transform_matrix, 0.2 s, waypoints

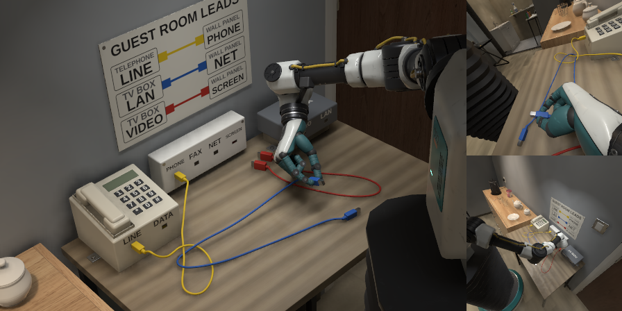R 218 -475 83, -57 57 -60, 78 61 -16, 0, tips 15 36 124, 16 58 125, 7 45 63, -10 42 56, -22 42 51. Base. Camera 289 830 1070, 6 -82 -57, -100 -3 -7
matrix: -0.271 0.777 -0.568 0.218 0.555 0.608 0.568 -0.475 0.787 -0.162 -0.596 0.083; gripper: 0.000; thumb: 0.015 0.036 0.124; index: 0.016 0.058 0.125; middle: 0.007 0.045 0.063; ring: -0.010 0.042 0.056; little: -0.022 0.042 0.051
base: 0.000 0.000 0.000

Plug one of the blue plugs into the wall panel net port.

matrix: -0.057 0.863 -0.501 0.232 0.563 0.442 0.698 -0.480 0.824 -0.243 -0.512 0.086; thumb: 0.018 0.061 0.113; index: 0.021 0.034 0.113; little: -0.021 0.042 0.051
